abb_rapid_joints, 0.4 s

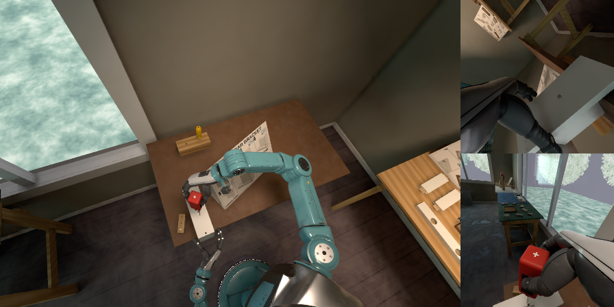R joints 89 58 -56 105 94 -70 46, 518 -190 1141, -13 53 -84, 98 21 -3, 36, tips 17 20 124, 21 70 125, 5 71 125. L joints 19 10 -48 90 -71 27 -4, 436 -127 857, 80 -60 4, 60 80 0, 96, tips 15 11 123, 21 -106 124, 4 -105 125. Torso joints 284. Base. Camera 356 -54 1910, 17 -42 -89, -86 -50 7
T_ROB_R: MoveAbsJ [89.4,58.2,-55.6,105.0,94.4,-70.4,45.9], vmax, fine, tool0;
T_ROB_R: g_MoveTo 35.8;
T_ROB_R: Set_thumb [16.6,19.7,124.4];
T_ROB_R: Set_index [21.5,70.2,125.4];
T_ROB_R: Set_middle [5.1,70.7,125.1];
T_ROB_L: MoveAbsJ [19.4,10.2,-48.0,90.3,-71.2,27.2,-4.4], vmax, fine, tool0;
T_ROB_L: g_MoveTo 96.0;
T_ROB_L: Set_thumb [14.9,11.4,123.0];
T_ROB_L: Set_index [20.9,-105.6,124.0];
T_ROB_L: Set_middle [3.8,-105.4,125.4];
Set_torso [284.2];
Set_base [0.0,0.0,0.0];

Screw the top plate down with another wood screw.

T_ROB_R: MoveAbsJ [89.5,58.2,-55.5,104.9,94.5,-70.5,45.9], vmax, fine, tool0;
T_ROB_R: g_MoveTo 20.9;
T_ROB_R: Set_thumb [20.6,53.9,113.3];
T_ROB_R: Set_index [20.1,49.4,118.2];
T_ROB_R: Set_middle [5.1,58.2,120.6];
T_ROB_L: MoveAbsJ [15.4,18.3,-50.3,102.4,-74.1,22.8,0.9], vmax, fine, tool0;
T_ROB_L: Set_thumb [14.8,11.5,123.8];
T_ROB_L: Set_index [20.9,-104.6,124.9];
T_ROB_L: Set_middle [3.9,-105.6,125.4];
Set_base [0.2,0.1,0.0];
